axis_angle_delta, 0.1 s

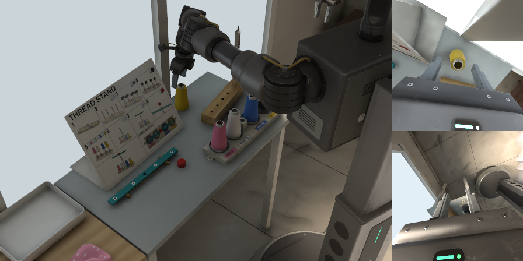R 549 -340 327, 0 0 -100, -99 -17 0, 38. L 698 222 144, 15 10 -98, 57 -82 0, 70. Camera -676 965 1309, 63 -38 -68, -51 -86 0

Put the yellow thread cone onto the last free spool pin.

right position: 0.0 0.0 0.0; rotation: 0.11 0.01 -0.99 0.1
left position: -0.2 -0.4 -2.3
